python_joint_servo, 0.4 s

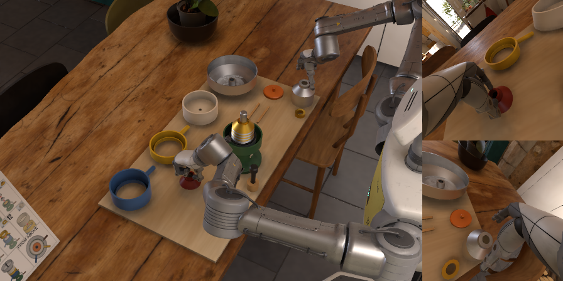R joints 68 122 -90 116 -117 59 -91, 375 -645 129, 0 0 -100, 42 -91 0, 104, tips 9 -11 133, 25 111 135, 7 113 135, -11 44 72. L joints 92 17 -103 86 51 -55 95, 683 -145 43, 0 0 -100, -97 25 0, 14, tips 16 -29 122, 18 -72 123, 7 -47 75, -11 -44 67. Torso joints 643. Base. Camera 314 924 1396, 18 -67 -72, -97 -25 -1
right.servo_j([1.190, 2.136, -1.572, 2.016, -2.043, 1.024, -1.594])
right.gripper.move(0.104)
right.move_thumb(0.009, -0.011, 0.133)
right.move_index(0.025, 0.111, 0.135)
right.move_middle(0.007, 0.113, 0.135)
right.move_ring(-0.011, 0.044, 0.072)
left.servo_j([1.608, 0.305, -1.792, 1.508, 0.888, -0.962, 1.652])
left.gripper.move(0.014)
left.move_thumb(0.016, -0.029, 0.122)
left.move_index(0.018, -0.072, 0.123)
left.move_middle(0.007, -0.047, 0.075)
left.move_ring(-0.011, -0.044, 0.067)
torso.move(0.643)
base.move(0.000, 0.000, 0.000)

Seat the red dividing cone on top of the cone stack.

right.move_thumb(0.009, -0.010, 0.133)
right.move_index(0.025, 0.113, 0.134)
right.move_middle(0.006, 0.113, 0.135)
left.servo_j([1.615, 0.308, -1.788, 1.514, 0.895, -0.967, 1.649])
left.gripper.move(0.000)
left.move_thumb(0.016, -0.039, 0.120)
left.move_index(0.019, -0.063, 0.120)
left.move_middle(0.007, -0.047, 0.070)
left.move_ring(-0.011, -0.045, 0.062)
